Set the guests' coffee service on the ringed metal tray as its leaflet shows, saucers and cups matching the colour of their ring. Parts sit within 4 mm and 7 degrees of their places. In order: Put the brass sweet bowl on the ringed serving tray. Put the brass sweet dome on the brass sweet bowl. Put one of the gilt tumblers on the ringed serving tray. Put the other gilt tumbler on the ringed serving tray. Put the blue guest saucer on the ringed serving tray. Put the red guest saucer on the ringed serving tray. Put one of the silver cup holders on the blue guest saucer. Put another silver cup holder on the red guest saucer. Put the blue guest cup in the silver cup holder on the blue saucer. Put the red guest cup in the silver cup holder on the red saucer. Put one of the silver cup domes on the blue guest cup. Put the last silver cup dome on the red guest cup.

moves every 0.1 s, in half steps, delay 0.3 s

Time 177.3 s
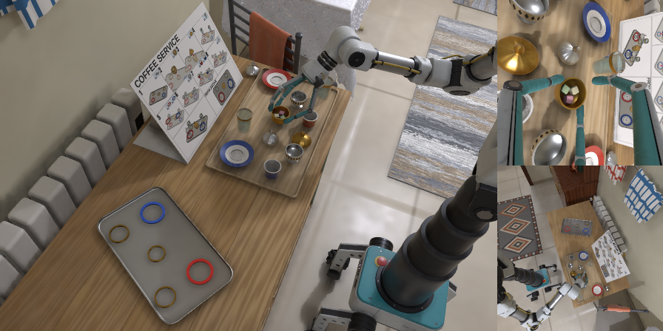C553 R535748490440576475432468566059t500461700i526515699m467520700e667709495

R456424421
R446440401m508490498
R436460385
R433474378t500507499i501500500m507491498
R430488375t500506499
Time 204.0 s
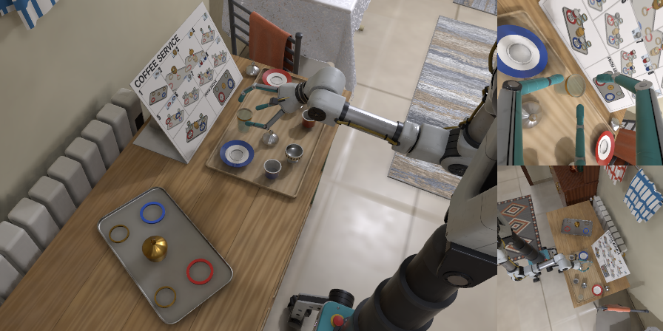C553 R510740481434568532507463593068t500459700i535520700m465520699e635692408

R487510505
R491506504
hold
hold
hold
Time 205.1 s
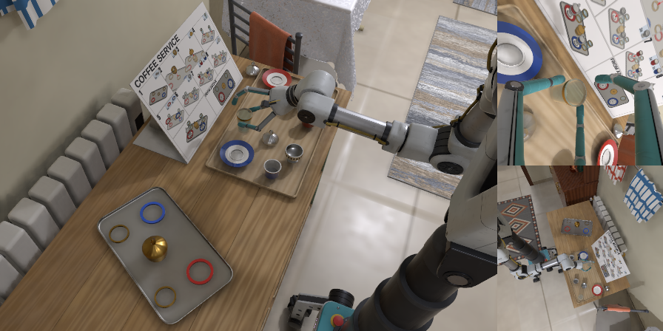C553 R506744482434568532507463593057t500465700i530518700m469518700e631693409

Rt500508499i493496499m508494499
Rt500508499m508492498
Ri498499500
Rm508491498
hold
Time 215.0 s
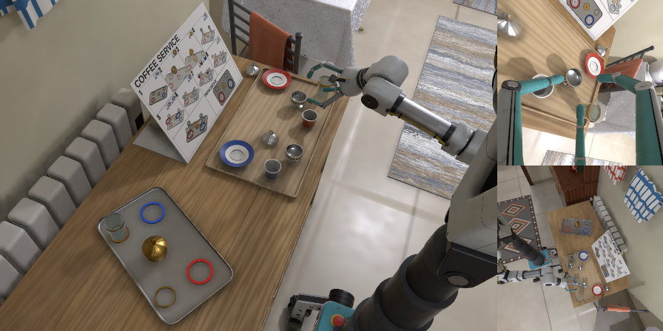C553 R567733504453569555544464582069t500459699i535520700m465521700e661686396

R535506536
R521504520500508500500
hold
hold
hold
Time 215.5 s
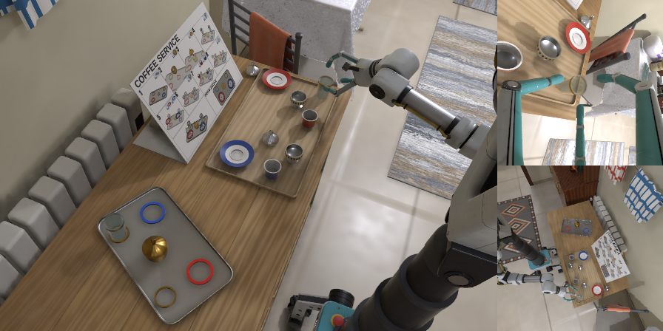C553 R579734516460569561554464576069t500459699i535520700m465521700e661686397

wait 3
R497498499
hold
R497498499
hold
hold
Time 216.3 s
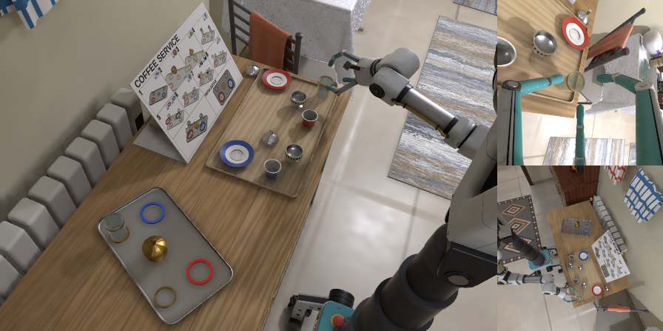C553 R580734517462569561555464575069t500459699i535520700m465521700e660686397

R492506507
R488518518
R480528527
R480534531
R481530529
R483528524
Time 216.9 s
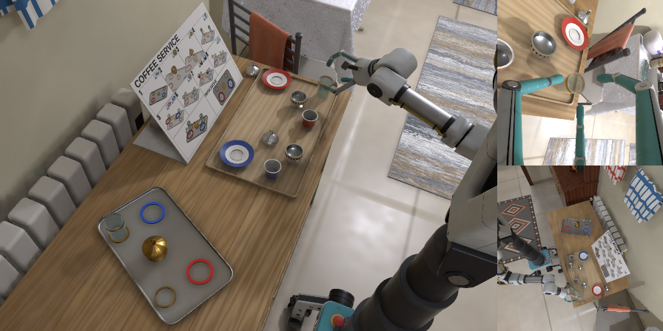C553 R578737519462569561555464576069t500459699i535520700m465521700e658687399

R486522518
R489516515
R493512509
R494506507
R497504503
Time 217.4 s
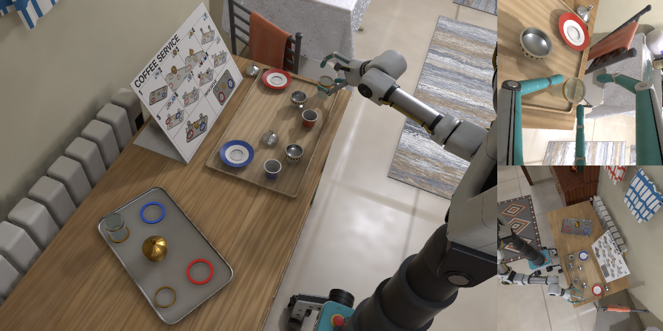C553 R575742524462569561555464575069t500459699i535520700m465521700e653688403

hold
hold
Rt500502500i497498500m503498500
Rt500508500i493496500m507496500
Rt500501500i498499500m502499500
Rt500506499i493496498m507496498
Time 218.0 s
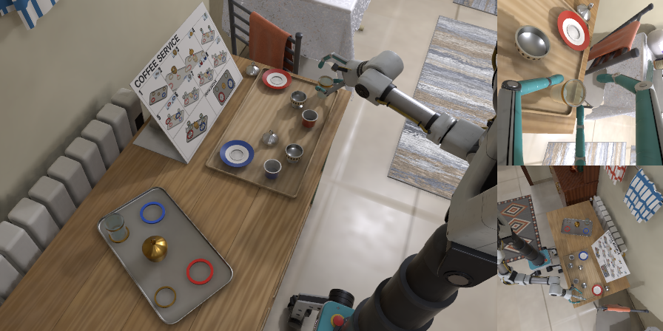C553 R574744525462569561555464575069t500459699i535520700m465521700e652689404

Rt500508499i490494498m510494498
hold
Rt500507499
Rt500508499i496498499m508492498
hold
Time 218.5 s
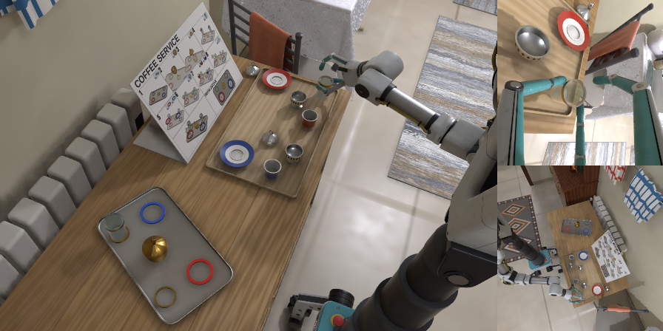C553 R574744525462569561555464575049t500467699i524514698m473517699e652689404

Rm507491498
Ri499499500
hold
hold
R499486498
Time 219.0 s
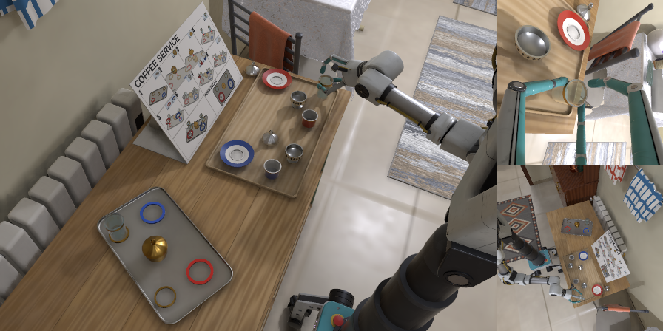C553 R574744525462569561555464575044t500469699i519511697m474518699e652689404

R499474496
R495454493500498500500e519490516
R488436485500496500500
R472424466500490500500
R453418445500486500500m506490498
R433424423500480500500
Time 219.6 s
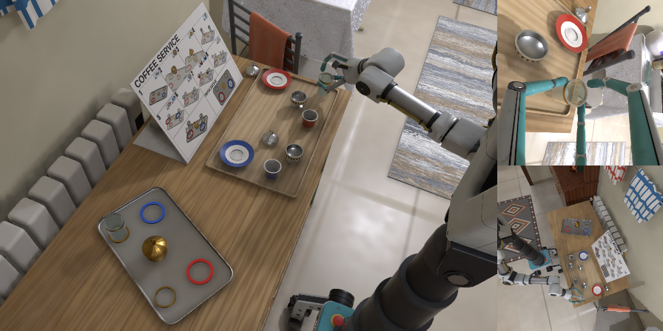C553 R574738525461569561554464576043t500469699i518510697m474518699e654688405

R421432407500474500500e515492500
R412446395500472500500e513494499
R407456388500470500500
R405466384500470500500
R407472382500468500500
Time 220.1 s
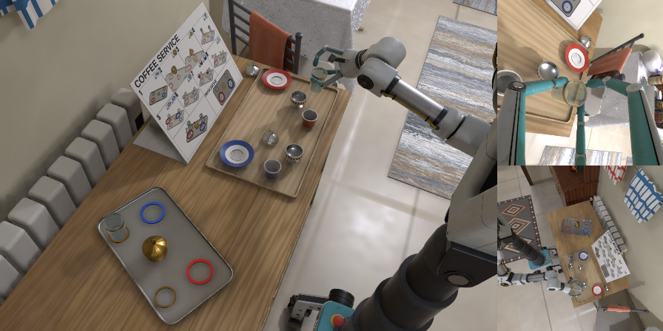C553 R561725511454569555544464582043t500468699i518510697m473517699e657687404

R406478380500468500500
R408482379498468501500e494502500
R409484377499468503500e492504501
R409486377499468503500e488504503
R411490376500468500500
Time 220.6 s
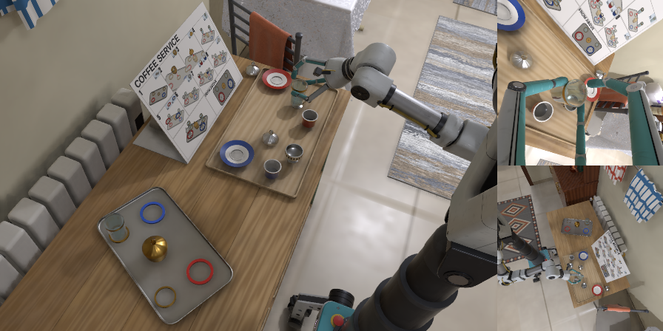C553 R545720490445569546528463589043t500468699i518510697m473517699e656687402

R411492376500466500500
R413496375500466500500
R414498375498466501500
R416500372498468501500e468510502
R417502371500468500500e465510503
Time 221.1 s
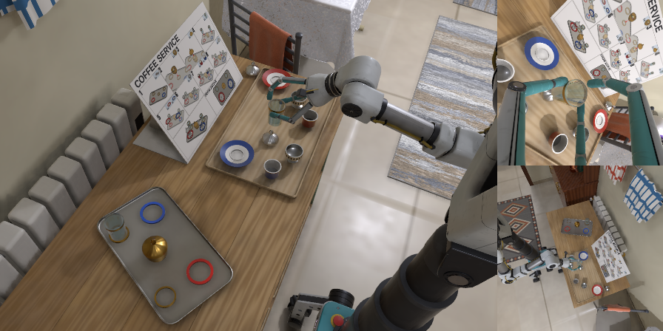C553 R525719463436569532507463593043t500468699i518510697m473517699e651690401

R417502371500468500500
R419504370500468500500
R419504370499468503500
R421508370498466501500
R421508370498466501500
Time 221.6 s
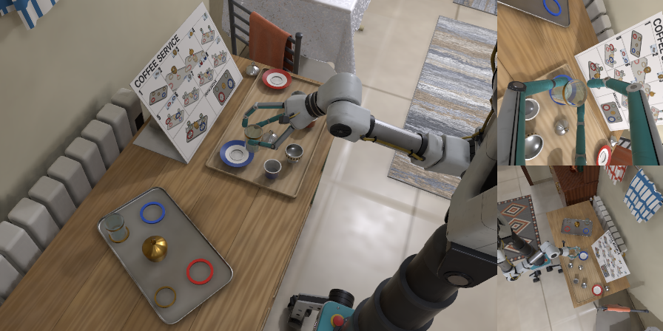C553 R508719438430570518487464592043t500468699i518510697m473517699e643692400

R423508369500466500500
R424510366500468500500e441510497
R426512366501468502500
R426514366501468502500
R429516367500466500500
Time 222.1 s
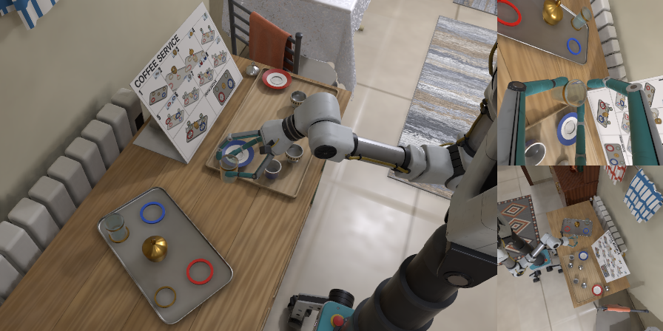C553 R495721414428569504469464588043t500468699i518510697m473517699e634694398

R431516366500466500500
R431516366498468501500
R432518364498468501500
R434520363498468501500
R435524362500468500500
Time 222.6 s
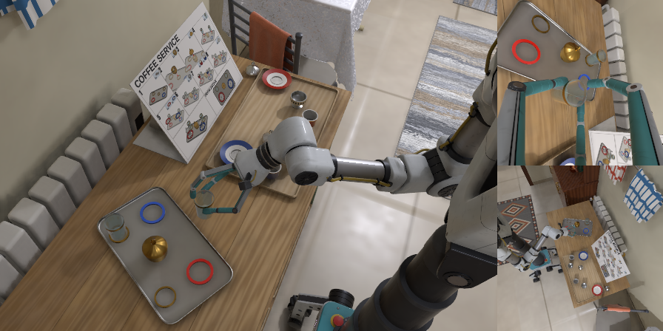C553 R479725385429569487450464578043t500468699i518510697m473517699e619696394

R438526363500468500500
R443530370500470500500e425490484
R448532377500472500500
R457534395500476500500
R468534412500480500500
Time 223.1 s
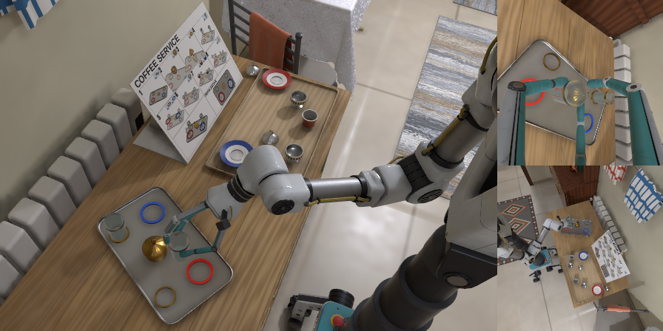C553 R467731358434569472434464566043t500468699i518510697m473517699e604695389

R479532442501486502500
R491530465
R496520484
hold
hold
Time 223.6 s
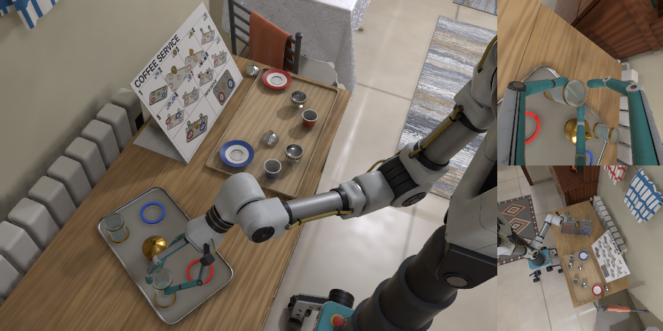C553 R461738342437569464427464558043t500468699i518510697m473517699e595693386

R501500497
hold
hold
hold
hold
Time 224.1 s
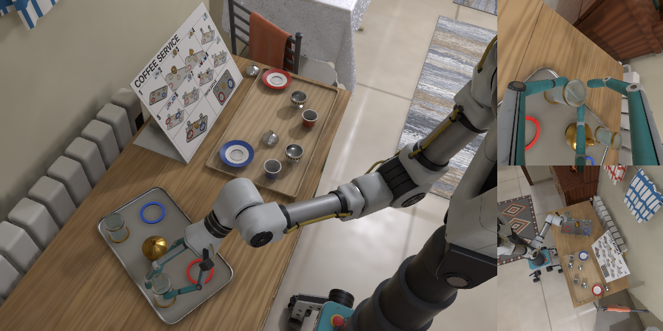C553 R461739341437569464427463557043t500468699i518510697m473517699e595693386

R504498499
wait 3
R501500497
hold
hold
R503504497
R503512497499500498500
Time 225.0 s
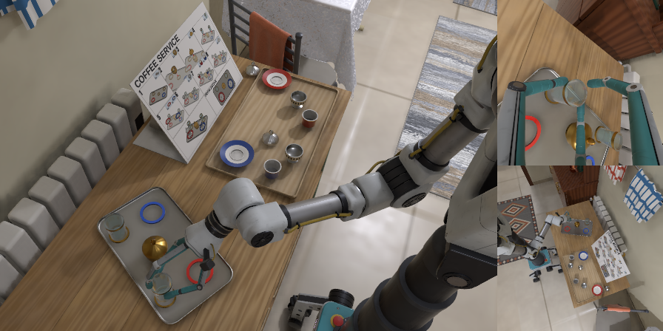C553 R461739341437569464427463557043t500468699i518510697m473517699e595693386

R503518497
R501520497
R501516497
R501514497
R501510497
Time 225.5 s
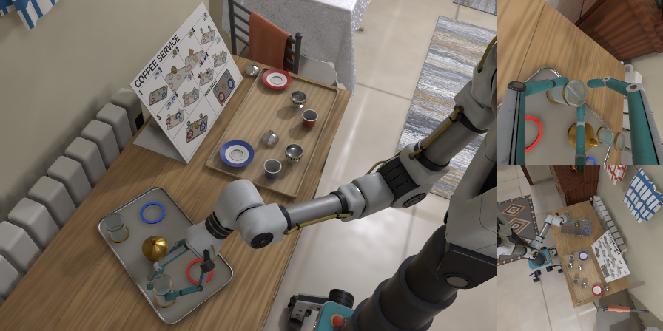C553 R461741341438570464426464557043t500468699i518510697m473517699e595693386

R501508497t500505499m505492499
Rt500502500m502497500
Rt500499500m500501500
Rt500499500i501501500m499501500
Rt500498500i502501500
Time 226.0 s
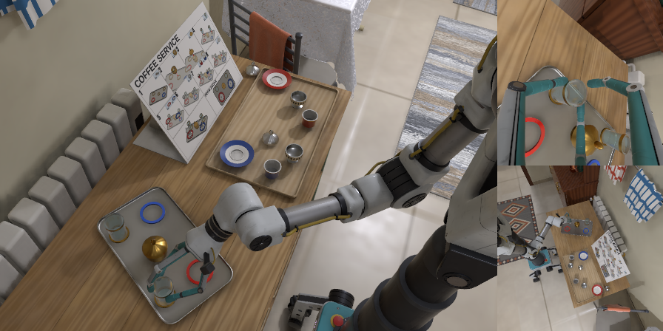C553 R461744341438570464426464557044t500468699i518510697m473517699e595693385

Rt500498500i503502500m498501500
Rt500494500i508504501m495502500
Rt500493500i512507502m493502500
Rt500496500i512507502m495501500
hold
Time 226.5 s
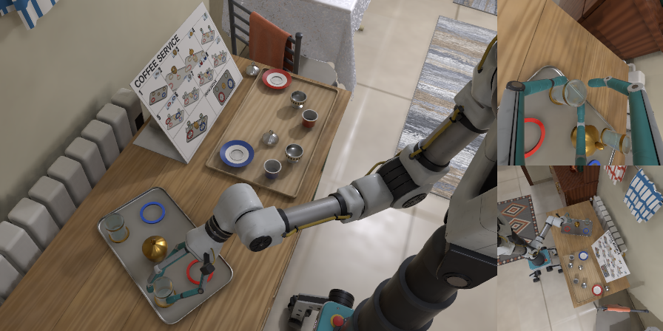C553 R461744341438570464426464557051t500464699i522513697m470519700e595693385

hold
hold
R507492502i501501500
R515482505
R527468515501500502500
R536456527499502503500t500497500i503502500m497501500
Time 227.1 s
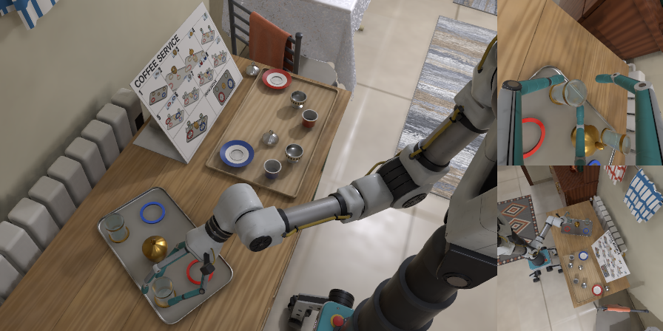C553 R461744341438570464426464557066t500460699i534519699m465520700e595693385

R544448552499506503500t500492500i508504500m493504500
R547444576499512503500t500486500i512507500m488507500
R548444601500518500500t500484500i515508500m486508500
R550446616501522497500t500483500i515509500m485509500
R549448627502526495500e552502544
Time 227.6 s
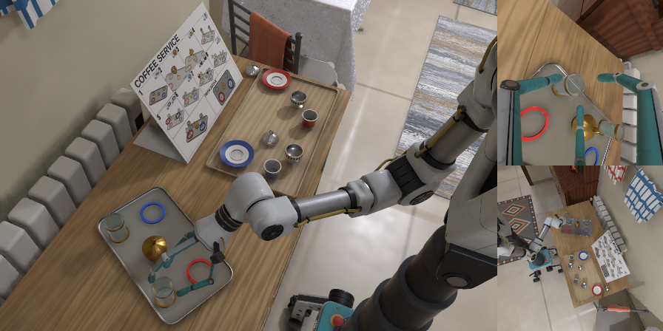C553 R467737348436569465428464559082t500452699i541524699m459524700e603695390

R549450631505526492500
R549452631506526487500
R547452632506526483500
R547454632506526478500
R547454632506526476500
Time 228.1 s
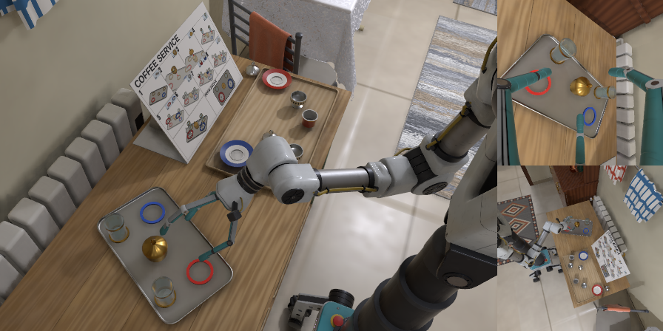C553 R476727373434571476437465569116t500435699i556532699m444532700e613695398

R546456634507528474500
R546456634505528470500
R544458635506528466500
R543458633505526464500e447476563
R542458634504526460500e436472568
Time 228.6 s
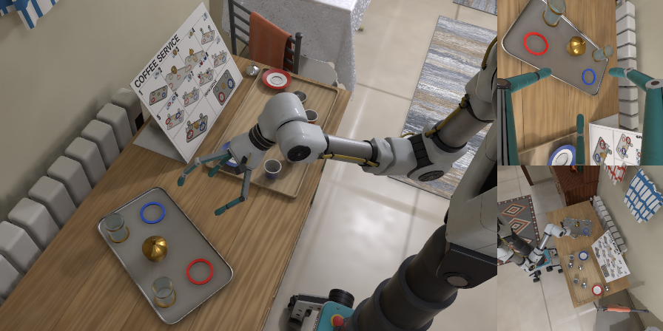C553 R485720398441580489445470578116t500435699i556532699m444533700e613694405

R542458634503526458500
R539462633500526455500
R537464627499526453500
R533470618497524454500e430442585
R528474605496520457500e452424620
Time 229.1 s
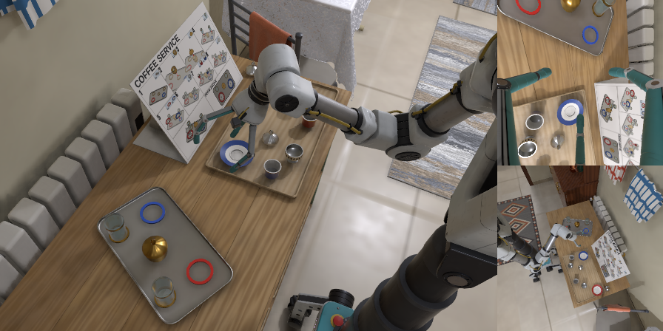C553 R495713428465594500454482587116t500435699i556532699m444533700e600689418

R523480587496516463500e473412635
R521486571496514467500e486414624
R517494549497510475500e490432590
R512498532497508482500e493452559
hold
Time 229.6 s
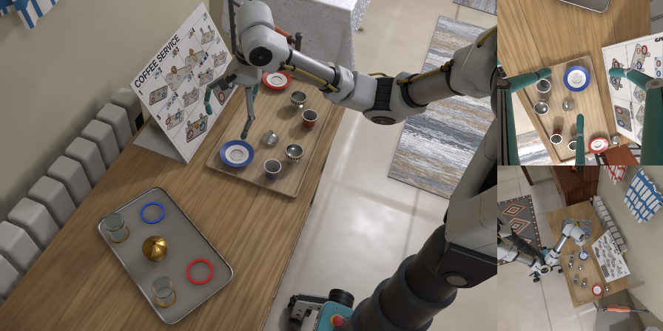C553 R501709448492600501463496593116t500435699i556533699m444533700e590675438

hold
hold
hold
hold
R499502498
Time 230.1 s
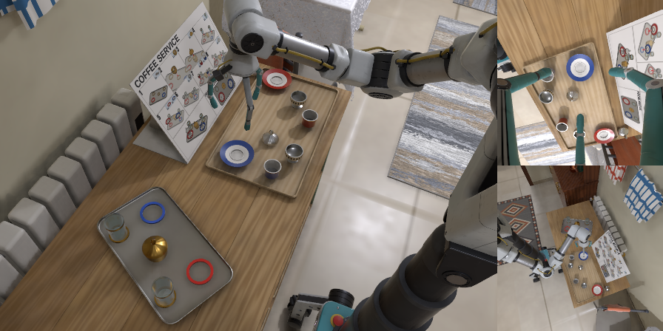C553 R503709452500600500466500594116t500435699i556533699m444533700e589669445

R499512498e501512502
R501526497e501528502
R501544497e501546502
R501560497e503556501
R501566497e504560500
R501564497e503560501
R501562497e503560503
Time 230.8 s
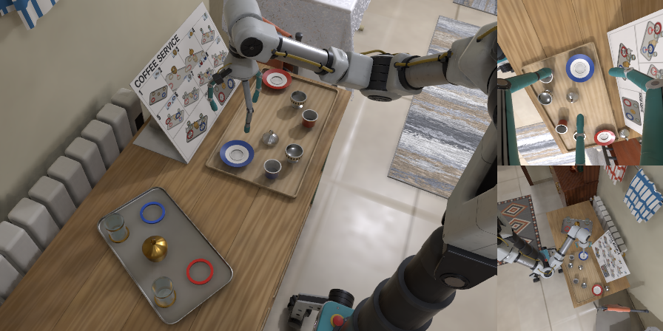C553 R503714452500600500466500594116t500435699i556533699m444533700e589675445

R501558497e501560504
R501560497e501560504
R501556497e500558504
R501558497e502558506
R501556497e500558506
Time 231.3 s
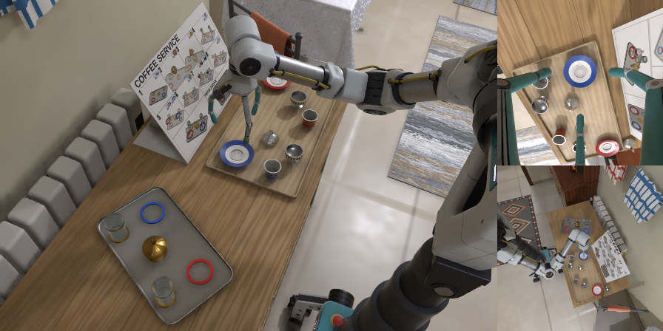C553 R503727452500600500466500594116t500435699i556533699m444533700e589687445

R501554497e500558506
R501546497e498556507
R501532497e497546508
hold
hold
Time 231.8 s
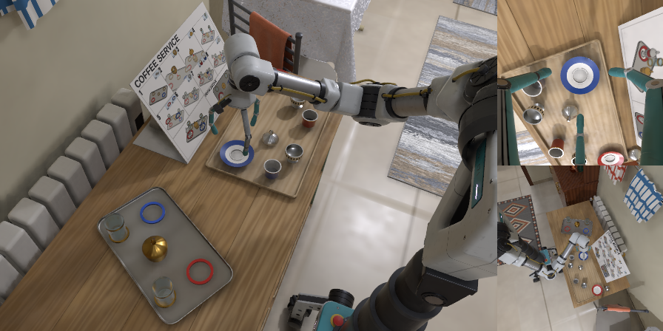C553 R503739452500600500466500594116t500435699i556533699m444533700e589698446

hold
hold
R501520497e511494511
R502540499e519488521
R502554499e524482529
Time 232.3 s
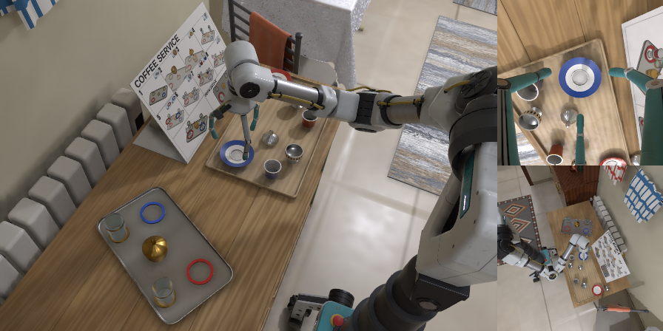C553 R503742452500600500466500594116t500435699i556533699m444533700e589702447

R502556499e525480531
R502550499e519488521
R501542497e514496509
R501532497
R501526497
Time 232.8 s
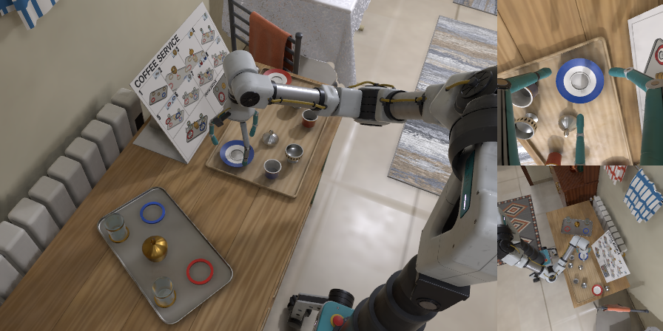C553 R503751453500600500466500594116t500435699i556533699m444533700e592699451

R501518497
R501512497
R501506497
hold
hold
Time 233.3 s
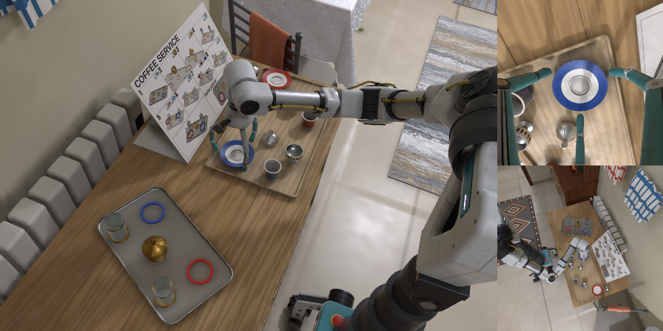C553 R503756453500600500466500594116t500435699i556533699m444533700e593700451

Rt500503500i497498500m502498500
Rt500509500i492496500m507496500
Rt500503500i497498500m503498500
Rt500505500i494496500m506496500
Rt500503500i497498500m502498500
Rt500503500m503498500
